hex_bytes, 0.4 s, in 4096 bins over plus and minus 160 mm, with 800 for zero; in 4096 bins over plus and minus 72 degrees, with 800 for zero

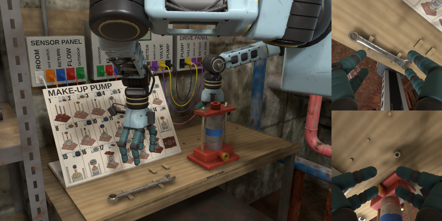R 174 357 1064, 0 100 0, 99 0 -16, 26, tips 19 -21 109, 19 21 109, -19 21 109, -19 -21 109. L -75 342 751, 0 100 1, 41 -1 91, 68, tips 18 43 131, 19 -42 131, -19 -42 131, -19 42 131. Base. Camera 464, 0 28 96, 100 0 0

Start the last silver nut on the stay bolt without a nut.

7B68E0A0E806803798C3E80080080080080080080080080080080080080080080080080080063D800800800800800800800800800800800800800800800
